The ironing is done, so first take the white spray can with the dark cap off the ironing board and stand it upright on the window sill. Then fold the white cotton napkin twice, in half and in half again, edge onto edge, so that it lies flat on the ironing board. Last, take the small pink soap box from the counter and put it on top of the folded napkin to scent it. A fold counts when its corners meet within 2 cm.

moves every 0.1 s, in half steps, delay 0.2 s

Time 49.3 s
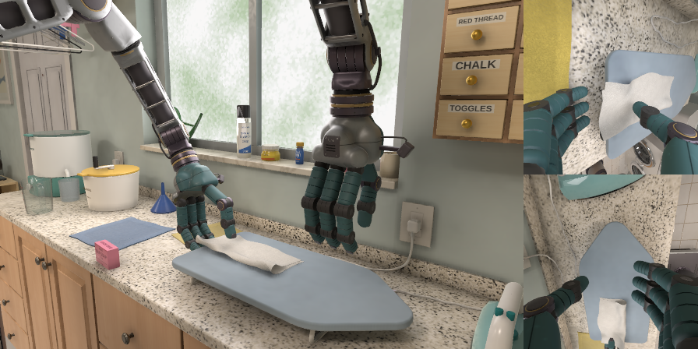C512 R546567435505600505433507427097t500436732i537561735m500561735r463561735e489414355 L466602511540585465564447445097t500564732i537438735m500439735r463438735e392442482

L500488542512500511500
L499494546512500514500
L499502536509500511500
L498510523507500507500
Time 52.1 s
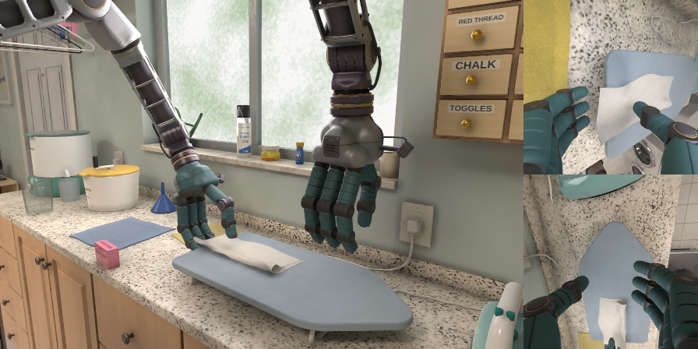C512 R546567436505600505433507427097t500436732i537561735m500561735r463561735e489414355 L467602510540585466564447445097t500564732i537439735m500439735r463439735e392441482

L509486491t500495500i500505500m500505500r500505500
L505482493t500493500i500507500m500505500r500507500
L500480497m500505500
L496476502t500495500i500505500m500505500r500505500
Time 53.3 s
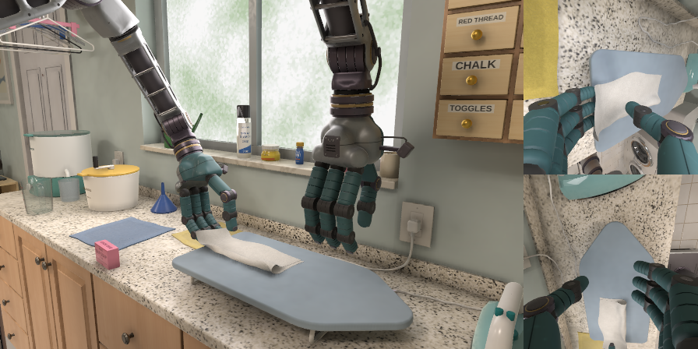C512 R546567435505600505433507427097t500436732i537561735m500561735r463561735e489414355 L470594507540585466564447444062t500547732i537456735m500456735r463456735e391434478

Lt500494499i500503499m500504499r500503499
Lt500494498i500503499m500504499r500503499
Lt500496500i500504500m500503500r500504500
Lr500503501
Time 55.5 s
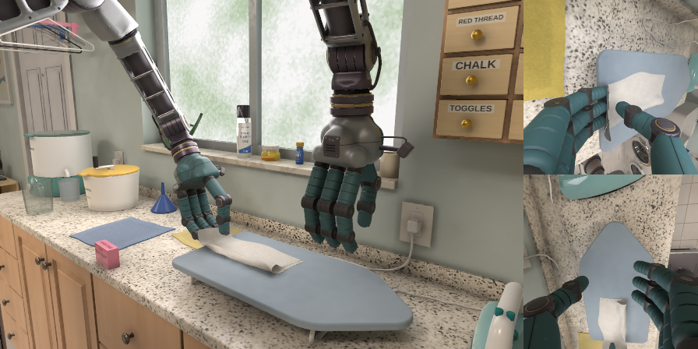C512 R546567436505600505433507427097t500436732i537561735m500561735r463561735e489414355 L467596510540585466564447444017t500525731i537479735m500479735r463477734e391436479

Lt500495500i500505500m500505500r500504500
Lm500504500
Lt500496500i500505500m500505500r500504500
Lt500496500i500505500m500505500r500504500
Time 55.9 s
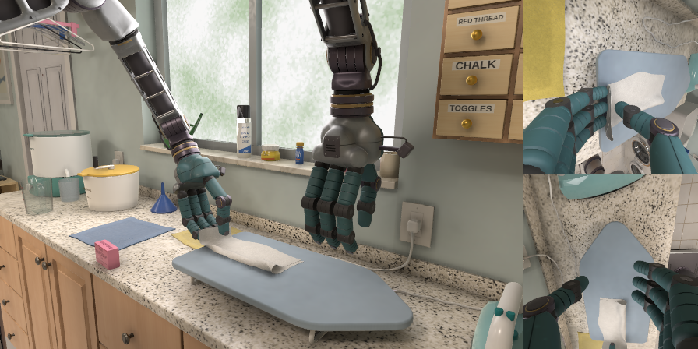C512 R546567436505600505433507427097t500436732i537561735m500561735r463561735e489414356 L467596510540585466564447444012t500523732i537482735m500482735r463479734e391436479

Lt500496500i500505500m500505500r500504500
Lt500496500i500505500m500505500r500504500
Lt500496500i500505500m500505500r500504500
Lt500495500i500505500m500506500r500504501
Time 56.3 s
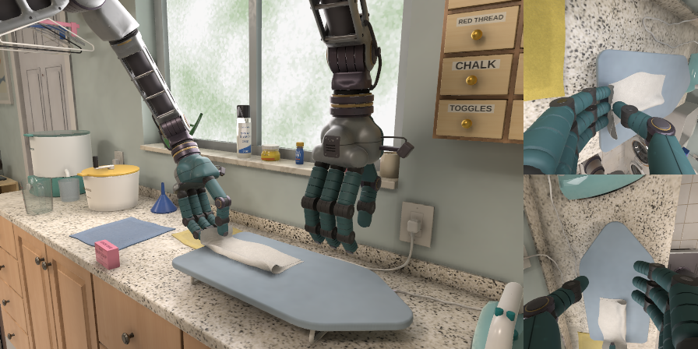C512 R546567436505600505433507427097t500436732i537561735m500561735r463561735e489414355 L467596510540585466564447444001t500518732i537488735m500488735r463483734e391436479

Lt500494500i500504500m500506499r500504501
Lt500499499m500503498r500505500
Lr500506500
Lt500496499m500505498r500501500
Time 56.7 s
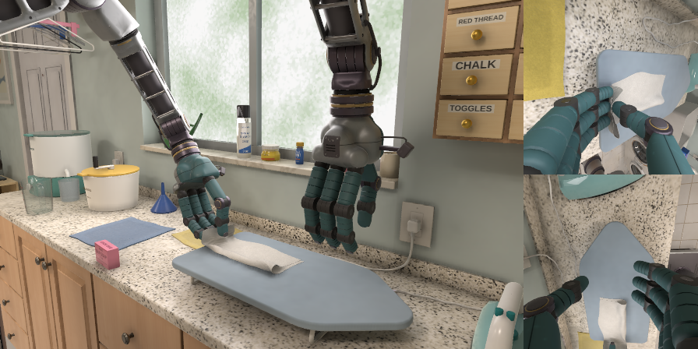C512 R546567436505600505433507427097t500436732i537561735m500561735r463561735e489414355 L467596510540585466564447444000t500517733i537493735m500489737r463488735e391436479

Lt500492498i500502499m500507498r500501499
Lt500489496i500504498m500508497r500502498
Lt500488495i500505498m500510496r500503498
hold
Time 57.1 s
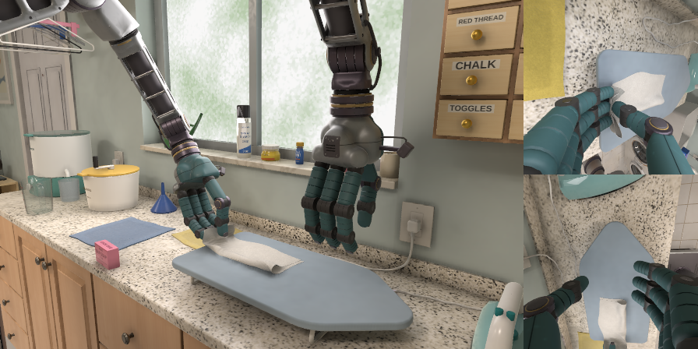C512 R546567436505600505433507427097t500436732i537561735m500561735r463561735e489414355 L467596510540585466564447444000t500516733i537495735m500488736r463492735e391436479

hold
hold
hold
L505474493505500506500
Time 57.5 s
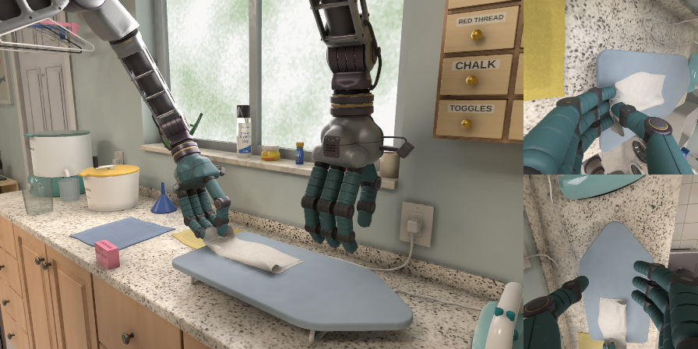C512 R546567436505600505433507427097t500436732i537561735m500561735r463561735e489414355 L467596510540585466564447444000t500516733i537499733m500488736r463494733e391436479

L513450485511500513500
L530428472518500520500
R498496496 L535424464520502524500
L547426457522502525500
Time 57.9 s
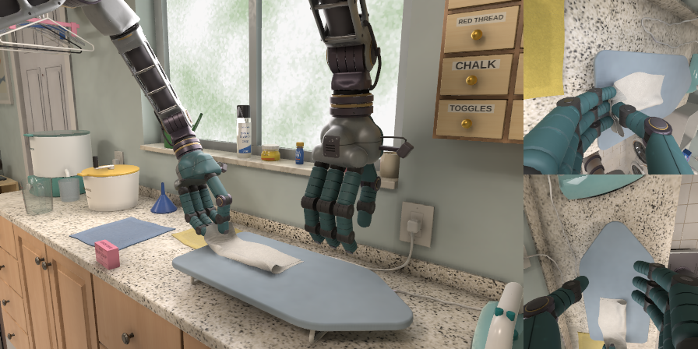C512 R546567436505600505433507427097t500436732i537561735m500561735r463561735e489414355 L468593509538586467566450444000t500515733i537499733m500488736r463494733e393431474

L552432454522502525500
L560442447520500524500
L562454443518500523500
L565476443517502522500
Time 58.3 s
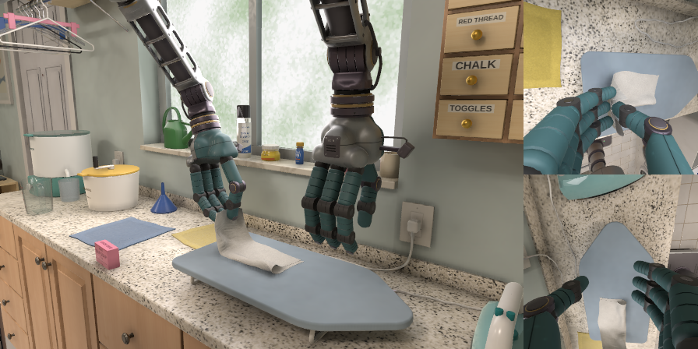C512 R547567435505600505433507426097t500436732i537561735m500561735r463561735e489414355 L477578501523596481572470438000t500515733i537499733m500488736r463494733e405420451

L565496443516502519500e576548402
R496496502 L562516443514500515500e572560419
L559528448512500511500e562562433
L550536454509502509500
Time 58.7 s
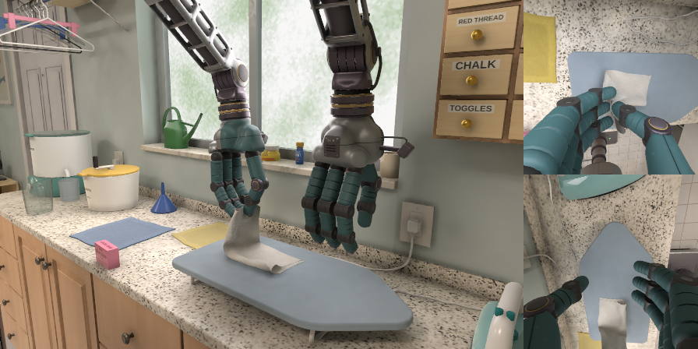C512 R547567435505600505433507427097t500436732i537561735m500561735r463561735e489414356 L490572491508599492575489435000t500515733i537499733m500487736r463494733e418423429

L543538460507502505500
L534536465503500502500
L528532474503500500500
L522530479
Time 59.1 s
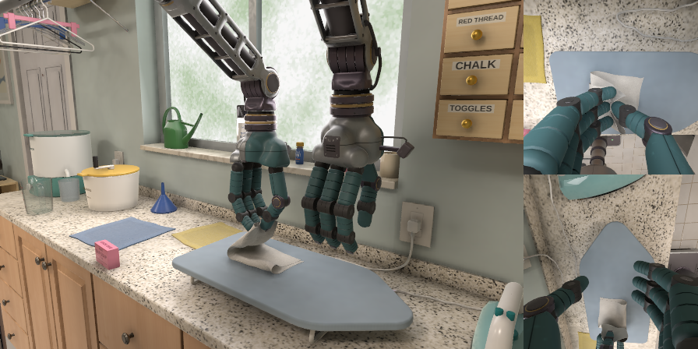C512 R547567436505600505433507427097t500436732i537561735m500561735r463561735e489414356 L501580481500600499576499435000t500515733i537499733m500487736r463494733e429434418

L519530479501500498500
R497496498 L518530481
L519532479
L517530483
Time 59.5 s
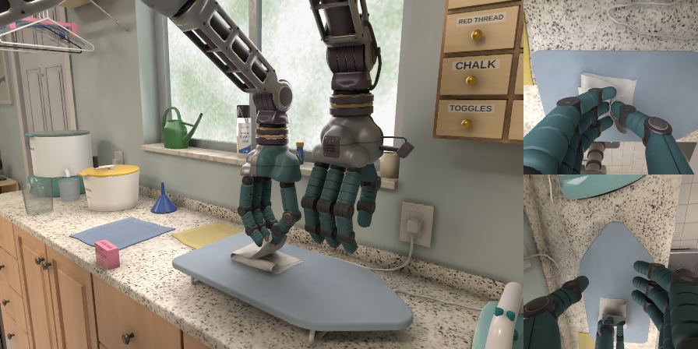C512 R546567436505600505433507427097t500436732i537561735m500561735r463561735e489414356 L506587477499600500576501435000t500515733i537499733m500487736r463494733e433441415

L513528485
L507514490
hold
hold
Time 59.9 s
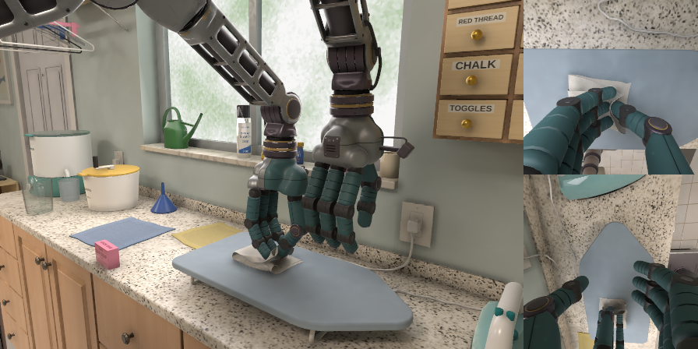C512 R547567435505600505433507427097t500436732i537561735m500561735r463561735e489414356 L511594473499600500576501435000t500515733i537499733m500487736r463494733e436447414

hold
R497496500
hold
L500498500
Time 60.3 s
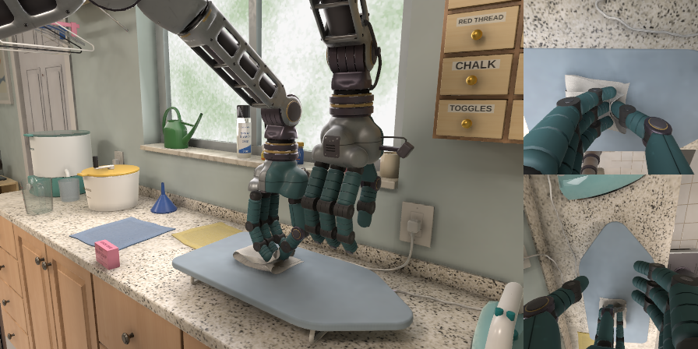C512 R546567435505600505433507426097t500436732i537561735m500561735r463561735e489414356 L511595472500600500576501435000t500515733i537499733m500487736r463494733e436448414

L503498500
L505498496t500490496i500498500m500510496r500499500
L505498493t500496497i500492501m500504497r500495501
L505496493t500500499i500488502m500500498r500492502
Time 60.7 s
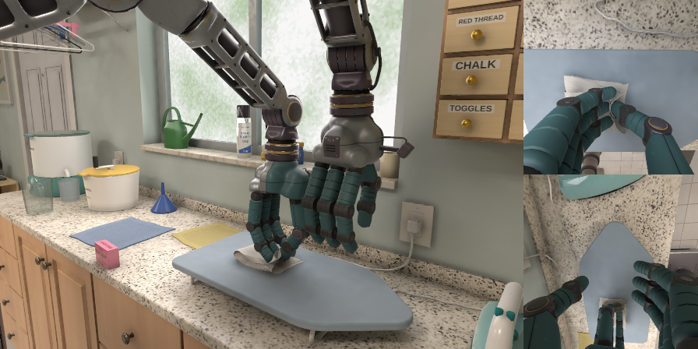C512 R546567435505600505433507427097t500436732i537561735m500561735r463561735e489414356 L512595472499600500576501435000t500515733i537499733m500487736r463494733e436448414

L505496493t500508499i500483501m500493498r500487501
L505494493t500504500i500492501m500498499r500494501
L505496493t500508500i500491500m500493499r500492500
L505496493t500504500i500496500m500496500r500497500
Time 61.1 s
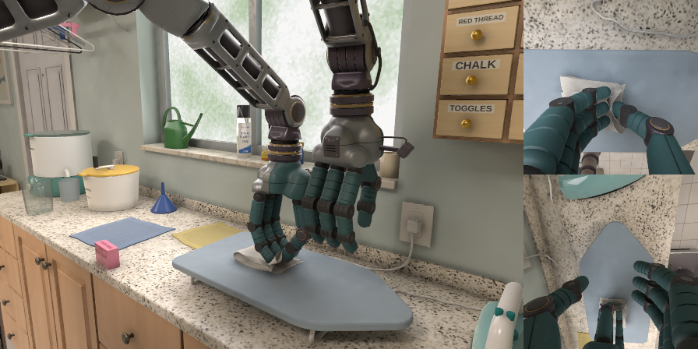C512 R546567435505600505433507427097t500436732i537561735m500561735r463561735e489414356 L513595471499600500576501435006t500518731i537485734m500484734r463484734e437449413

L503496492t500509500i500491500m500491500r500492500
L505496493t500504500i500496500m500496500r500496500
L505496493t500508500i500492500m500492500r500492500
L505496493t500504500i500496500m500496500r500496500
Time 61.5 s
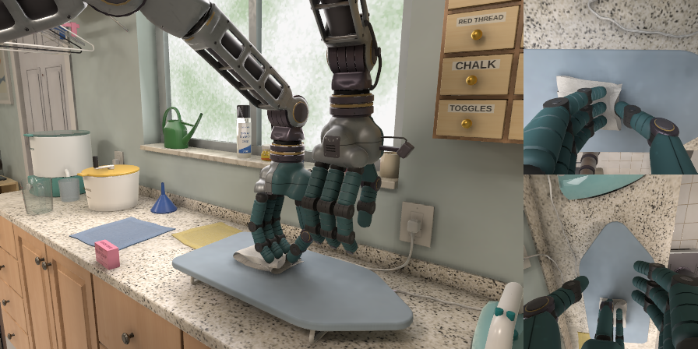C512 R547567435505600505433507427097t500436732i537561735m500561735r463561735e489414356 L515595470499600500576501435020t500526732i537477734m500477734r463477734e437450413

L505496493t500509500i500491500m500492500r500491500
L505496493t500504500i500496500m500496500r500496500
L503496492t500508500i500492500m500492500r500492500
L503484492t500504500i500496500m500496500r500496500
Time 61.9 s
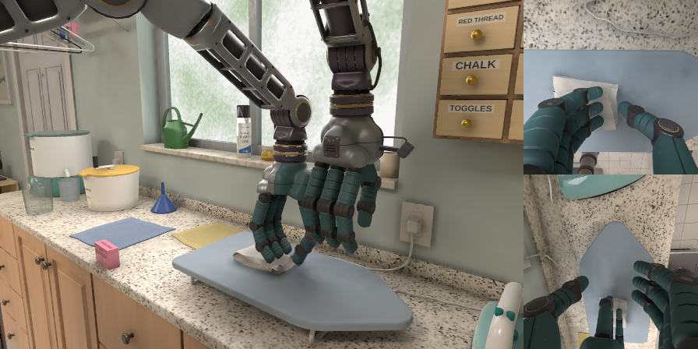C512 R546567435505600505433507427097t500436732i537561735m500561735r463561735e489414356 L517595468499600500576501435035t500533732i537469734m500470734r463470734e438451412

L505458493t500509500i500492500m500492500r500492500
L495434497500496500500t500504500i500496500m500496500r500496500
L473422500500490500500t500508500i500492500m500492500r500492500
L443438511500480500500t500504500i500496500m500496500r500496500e479448485
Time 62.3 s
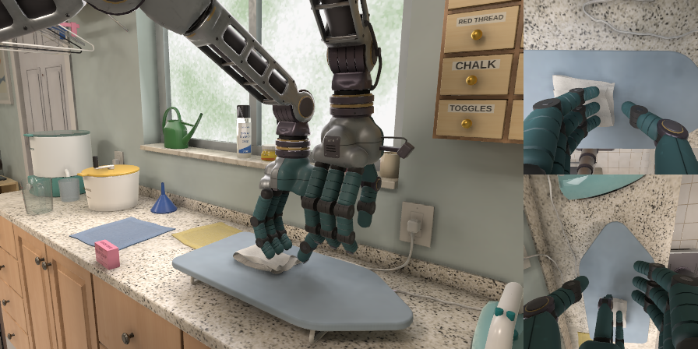C512 R547567435505600505433507426097t500436732i537561735m500561735r463561735e489414356 L518590467500600500576501435050t500540732i537462734m500462734r463462734e437450411

L412464524500472500500t500509500i500492500m500492500r500492500e477448491
L390490535499466502500i500494500m500494500r500494500e477456498
L382498539499464502500i500495500r500495500
L383498537499464502500m500498500
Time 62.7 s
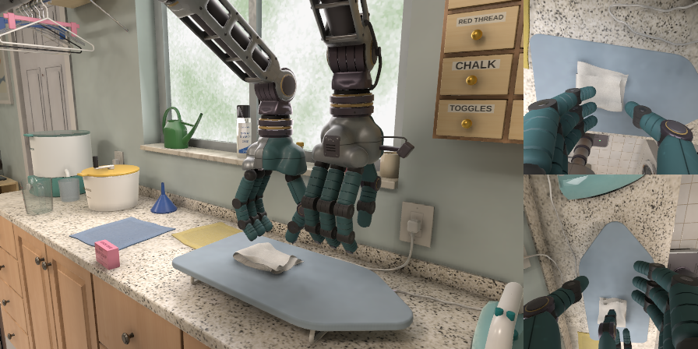C512 R546567435505600505433507426097t500436732i537561735m500561735r463561735e489414356 L505580470501600501585500448065t500548732i537455734m500455734r463455735e432436407

L384498536500464503500
L383498537499464504500
L386498537499464504500
L385500538499464504500
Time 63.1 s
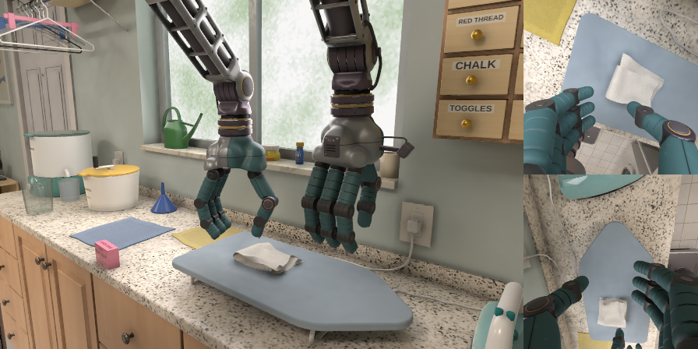C512 R546567435505600505433507426097t500436732i537561735m500561735r463561735e489414356 L482581477502600500596498471071t500551732i537451734m500452734r463452735e425425409

L384500536499464504500e488486514
L383500537499464504500
L385498538500464503500
L385500538500466503500
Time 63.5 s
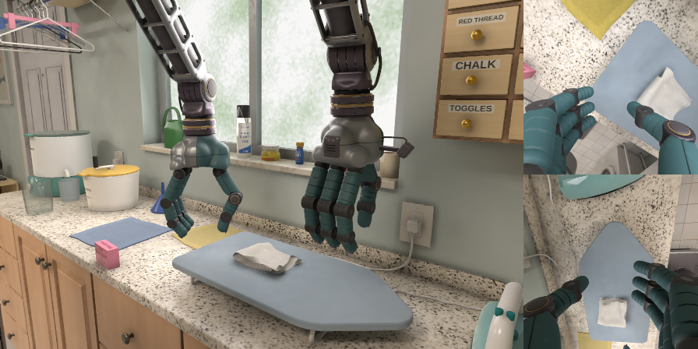C512 R546567436505600505433507426097t500436732i537561735m500561735r463561735e489414356 L458581485501600500600499497071t500551732i537451734m500452734r463452735e419418413

L384500536500466503500
L384498536499464504500
L384498536499464504500
L386498537499464504500
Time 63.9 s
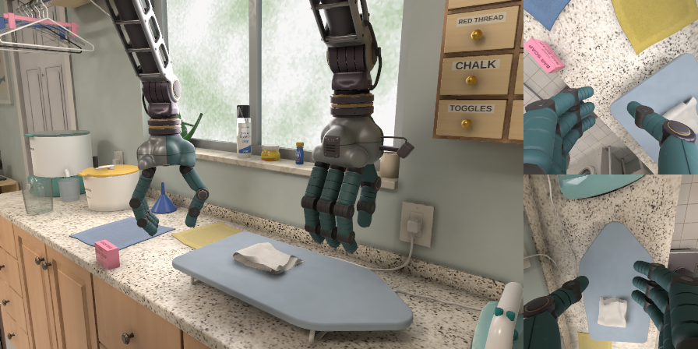C512 R546567435505600505433507426097t500436732i537561735m500561735r463561735e489414356 L435582492502600500597498523071t500551732i537451734m500452734r463452735e412412419

L383500537500464503500e489502536
L385500538500464503500e487504540
L384500536500466503500
L388508534500466503500
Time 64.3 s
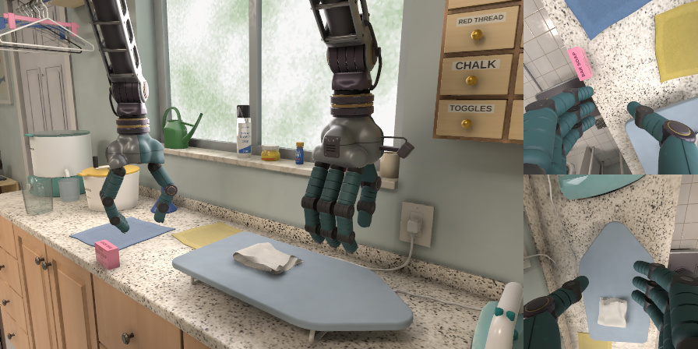C512 R546567435505600505433507426097t500436732i537561735m500561735r463561735e489414356 L412582500501600500588499547071t500551732i537451734m500452734r463452735e406409428

L395520534500468503500
L415542526500474503500
L446562518500484503500
L473568508500492503500
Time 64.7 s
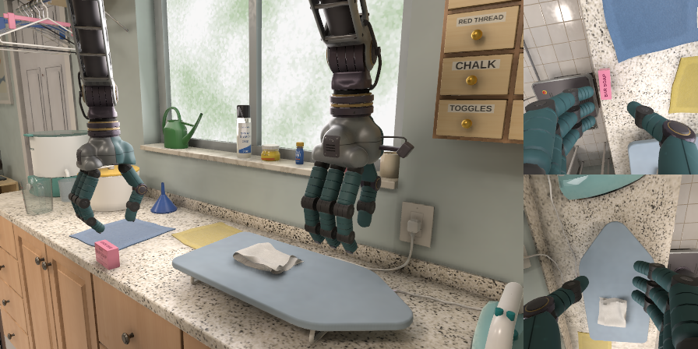C512 R546567435505600505433507427097t500436732i537561735m500561735r463561735e489414356 L390585506501600500574499567071t500551732i537451734m500452734r463451735e400408439

L492558501
L498536499
hold
hold
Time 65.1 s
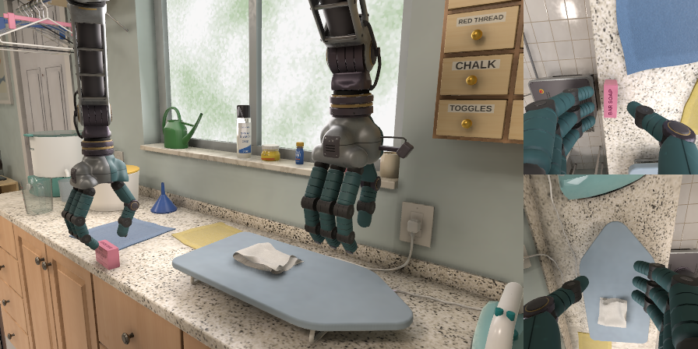C512 R546567436505600505433507427097t500436732i537561735m500561735r463561735e489414356 L384597508500600499570500571071t500551732i537451734m500452734r463451735e399415452

L498496499
hold
R488500506499500502500
R471508521496500502500
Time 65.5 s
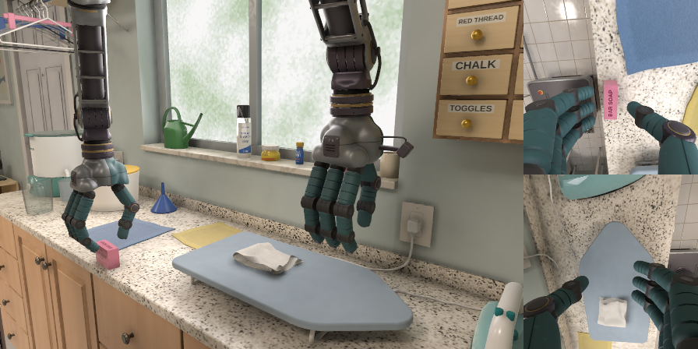C512 R546567435505600505433507426097t500436732i537561735m500561735r463561735e489414356 L385599508500600500571500571071t500551732i537451734m500452734r463451735e399416453

R447516536494498505500
R427524551490498507500
R417528559489498509500
R412530563489498509500
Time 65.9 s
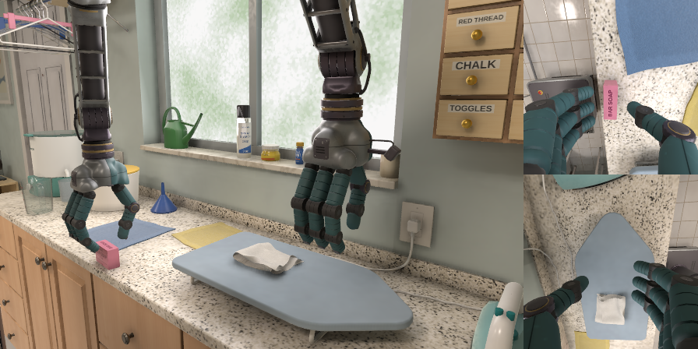C512 R539570440502600502433503426097t500436732i537561735m500561735r463561735e490416359 L385599508500600500571500571071t500551732i537451734m500452734r463451735e399416453

R412530563489498509500
R412530563490496510500
R414532559491496509500
R423532553491498509500
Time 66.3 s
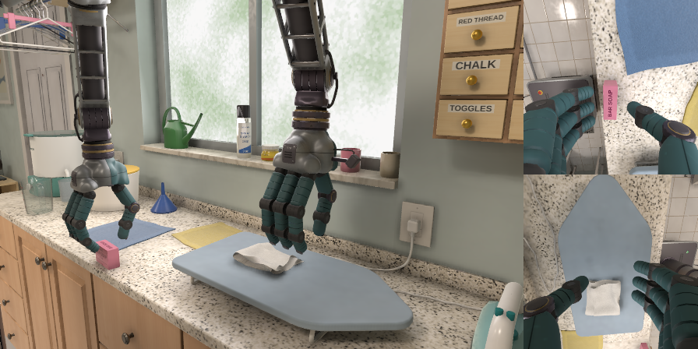C512 R522576453495600494434492425097t500436732i537561735m500561735r463561735e489422373 L385599508500600500571500571071t500551732i537451734m500452734r463451735e399416453

R438534542494498505500
R459536527497500505500
R475540514
R489540505500500503500
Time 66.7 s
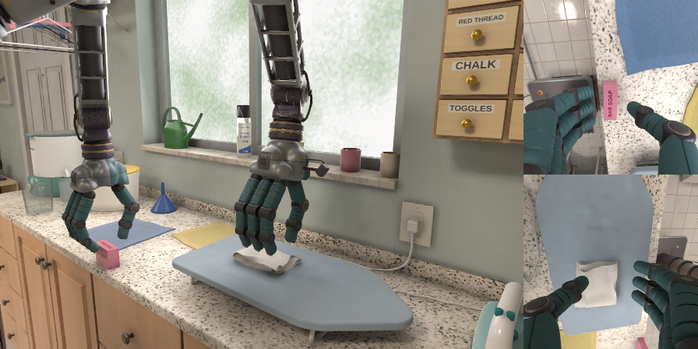C512 R507584463490599487436484425097t500436732i537561735m500561735r463561735e487430387 L385599508500600500571500571071t500551732i537451734m500452734r463451735e399416453

R494538501e505530521
R498536499
R500526500
R504512498
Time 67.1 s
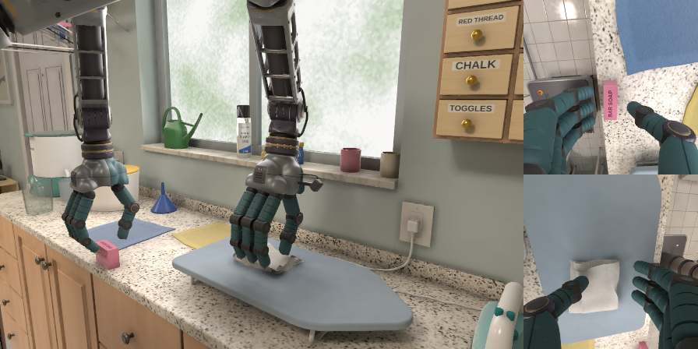C512 R505593464488598486436482425097t500436732i537561735m500561735r463561735e488436392 L385599508500600500571500571071t500551732i537451734m500452734r463451735e399416453

R507502493t500499500
R511500491t500498500
R516500492
R517500493
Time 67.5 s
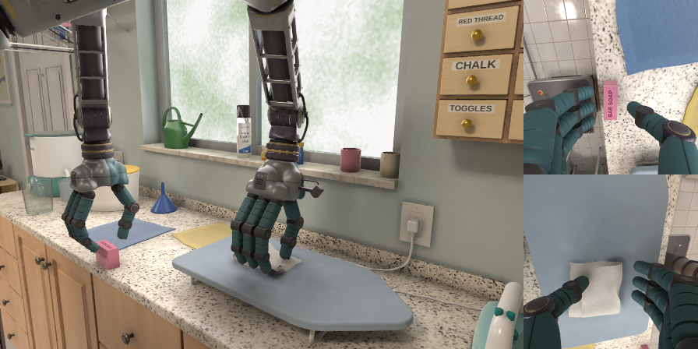C512 R506595464489599487436483425096t500437732i537561735m500561735r463561735e489437393 L384599508500600500571500571071t500551732i537451734m500452734r463451735e399416453

R516488492t500497500
R509466491
R505446486
R509436477t500500499
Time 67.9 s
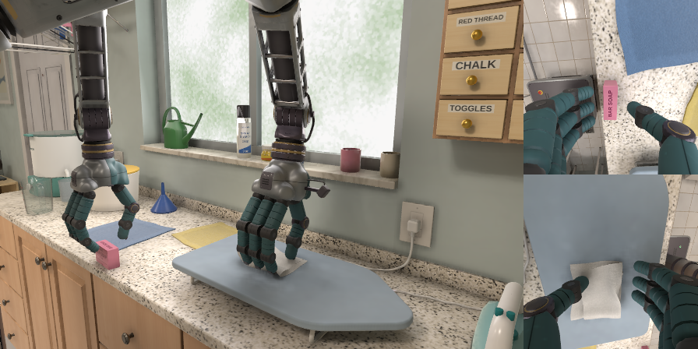C512 R509594463489599487436483425097t500436732i537561735m500561735r463561735e490438392 L385599508500600500571500571071t500551732i537451734m500452734r463451735e399416453

R515442469t500501500
R518454468
R513472475
hold
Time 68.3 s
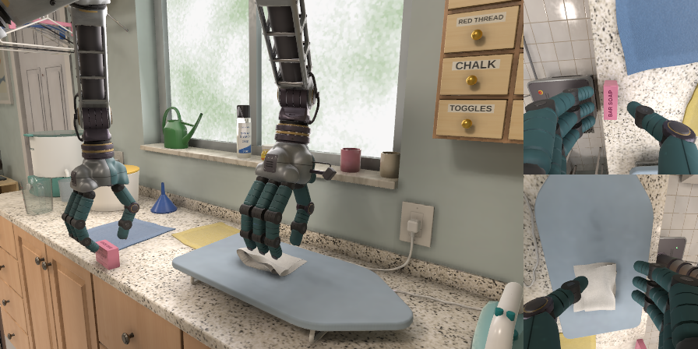C512 R512583459489599487436483425098t500435732i537561735m500561735r463561735e489431386 L384599508500600500571500571071t500551732i537451734m500452734r463451735e399416453

R501494496
hold
R498496499
hold
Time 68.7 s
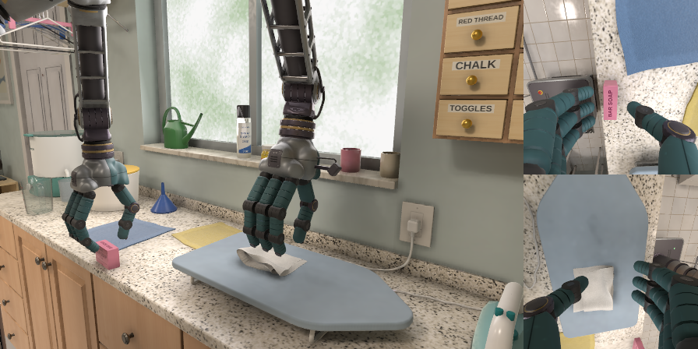C512 R513581456489598487436483425097t500436732i537561735m500561735r463561735e489429383 L385599508500600500571500571071t500551732i537451734m500452734r463451735e399416453

hold
R498496496
hold
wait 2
R483504507
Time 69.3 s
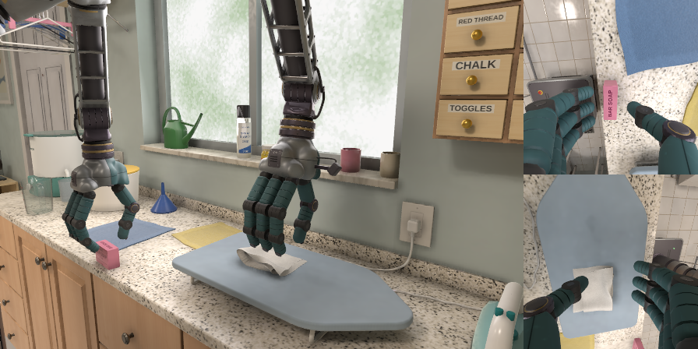C512 R513581456489598487436482425097t500436732i537561735m500561735r463561735e489429383 L385599508500600500571500571071t500551732i537451734m500452734r463451735e399416453

R466512517
R446518528
R440520529
R444526527
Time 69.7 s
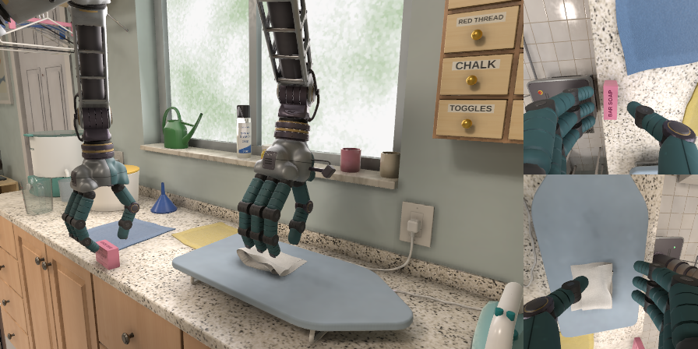C512 R509583458489598487436482425097t500436732i537561735m500561735r463561735e489429384 L385599508500600500571500571071t500551732i537451734m500452734r463451735e399416453

R457530519
R475530512
R485532504
R494530501
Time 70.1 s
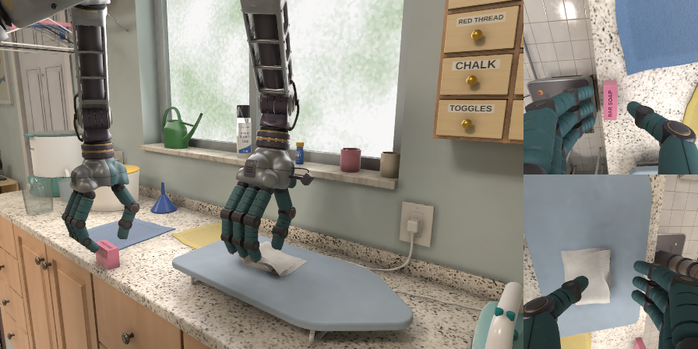C512 R499589463489598486436482425097t500436732i537561735m500561735r463561735e486431391 L385599508500600500571500571071t500551732i537451734m500452734r463451735e399416453

R497528500
R496516499
R493504503
R490500503
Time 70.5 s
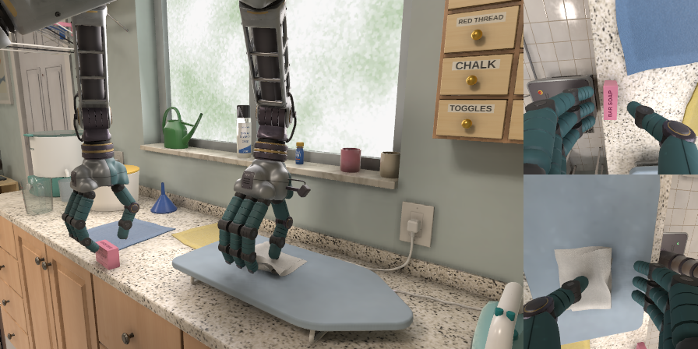C512 R498595464489598486436483425096t500437732i537561735m500561735r463562735e487435393 L384599508500600500571500571071t500551732i537451734m500452734r463451735e399416453

R488496504
R490476503t500498501
R497452498
R519432484503500500500t500499500e496466475
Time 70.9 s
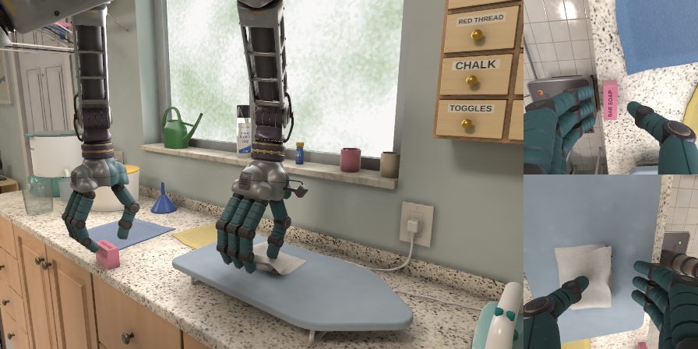C512 R497595465489599487436483425097t500436732i537562735m500561735r463562735e486435394 L385599508500600500571500571071t500551732i537451734m500452734r463451735e399416453

R541430466504500498500t500501500 L498496496
R566442449505502496500
R582458440506502495500
R589468436506502495500
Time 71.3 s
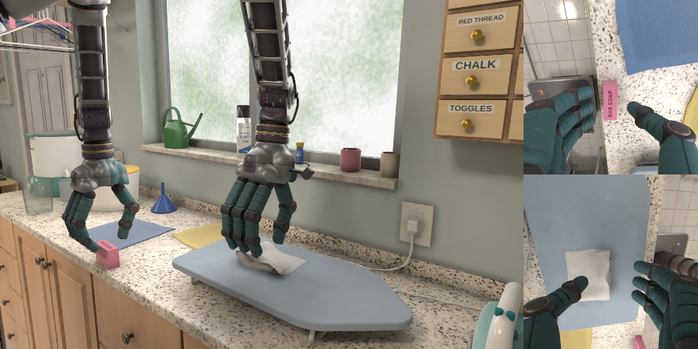C512 R502583461491599489436486425098t500435732i537562735m500561735r463562735e485427388 L384599508500600500571500571071t500551732i537451734m500452734r463451735e399416453

R588466437506502495500
R587466436506502495500
R584466437506502492500
R578468442506504492500
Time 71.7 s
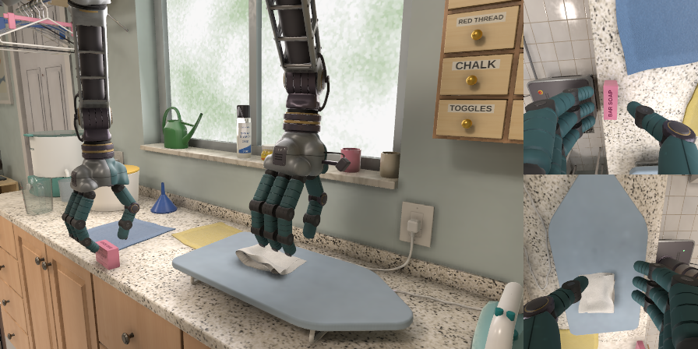C512 R520576449495600494434492425098t500435732i537562735m500561735r463562735e488421374 L385599508500600500571500571071t500551732i537451734m500452734r463451735e399416453

R567470450505502493500
R552478461503502495500
R538484473 L497498500
R518490485
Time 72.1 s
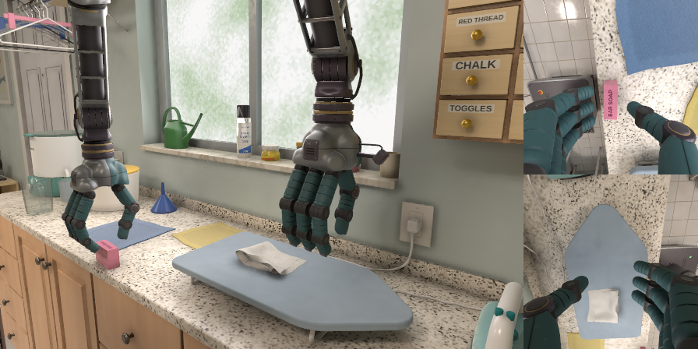C512 R536570438499600499433499426098t500435732i537562735m500561735r463562735e490417362 L385599508500600500571500571071t500551732i537451734m500452734r463451735e399416453

R503492495500500497500
R496496499
hold
hold
